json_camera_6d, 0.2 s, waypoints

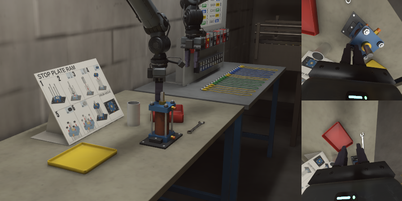R 184 -161 1768, -1 97 26, 89 13 -44, 30. L 32 -14 1563, -1 97 26, 0 26 -97, 12. Base. Camera 564, 1 -96 -26
{"right": {"position": [0.184, -0.161, 1.768], "rotation": [0.455, -0.227, 0.861, 0.890, 0.127, -0.437], "gripper": 0.030}, "left": {"position": [0.032, -0.014, 1.563], "rotation": [1.000, 0.013, 0.001, -0.002, 0.261, -0.965], "gripper": 0.012}, "base": [0.000, 0.000, 0.000]}

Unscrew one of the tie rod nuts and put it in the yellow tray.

{"right": {"position": [0.184, -0.161, 1.769], "rotation": [0.455, -0.227, 0.861, 0.890, 0.127, -0.437], "gripper": 0.030}, "left": {"position": [0.033, -0.014, 1.564], "rotation": [0.876, -0.118, 0.468, 0.483, 0.240, -0.842], "gripper": 0.008}, "base": [0.000, 0.000, 0.000]}
